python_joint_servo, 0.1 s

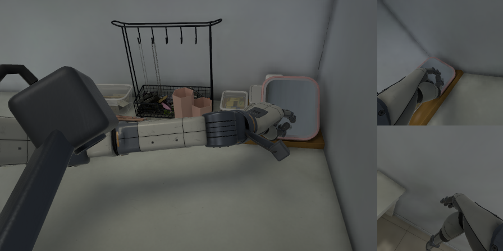R joints 106 7 -89 99 -111 91 -89, 436 75 257, 0 0 -100, 100 0 0, 96, tips 15 -12 123, 21 106 124, 4 106 125, -13 107 122, -28 104 102. L joints 14 49 0 68 -6 -47 65, 479 618 57, 25 37 -89, -48 -76 -45, 0, tips 33 -78 95, 29 -110 121, 5 -41 64, -10 -37 58, -22 -37 54. Torso joints 508. Camera 408 93 474, -20 78 -59, 98 19 -7
right.servo_j([1.854, 0.131, -1.555, 1.723, -1.931, 1.594, -1.555])
right.gripper.move(0.096)
right.move_thumb(0.015, -0.012, 0.123)
right.move_index(0.021, 0.106, 0.124)
right.move_middle(0.004, 0.106, 0.125)
right.move_ring(-0.013, 0.107, 0.122)
right.move_little(-0.028, 0.104, 0.102)
left.servo_j([0.241, 0.857, -0.003, 1.192, -0.109, -0.817, 1.131])
left.gripper.move(0.000)
left.move_thumb(0.033, -0.078, 0.095)
left.move_index(0.029, -0.110, 0.121)
left.move_middle(0.005, -0.041, 0.064)
left.move_ring(-0.010, -0.037, 0.058)
left.move_little(-0.022, -0.037, 0.054)
torso.move(0.508)

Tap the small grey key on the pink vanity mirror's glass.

left.servo_j([0.273, 0.834, -0.019, 1.093, -0.145, -0.745, 1.141])
left.move_thumb(0.032, -0.079, 0.095)
left.move_little(-0.022, -0.037, 0.055)
